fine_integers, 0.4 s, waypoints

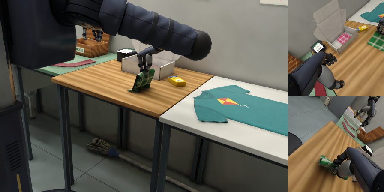R 508 -143 94, 0 0 -100, 5 100 0, 0, tips 16 36 125, 22 51 126, 5 52 126, -13 47 122, -28 49 109. L 550 214 196, -21 -18 -96, -93 35 14, 66, tips 15 -6 124, 21 -87 125, 4 -87 125, -12 -88 122, -28 -90 109. Base. Camera -452 -721 445, 79 47 -39, 53 -85 6
50848,-14322,9438,-837,-31373,-25,0,1629,3636,12477,2164,5105,12585,476,5157,12565,-1259,4747,12217,-2787,4908,10928,54955,21400,19612,16481,-23440,378,6647,1520,-583,12411,2109,-8742,12518,368,-8718,12529,-1204,-8767,12198,-2762,-8982,10900,0,0,0

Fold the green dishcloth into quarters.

50805,-19484,5222,-822,-31340,-119,58,1969,7178,10716,1868,3071,11644,496,4176,12064,-1253,4807,12200,-2772,4982,10927,54941,21352,19619,16424,-23478,457,6655,1526,-592,12414,2131,-8770,12488,367,-8735,12531,-1200,-8784,12198,-2726,-8981,10855,6,0,2
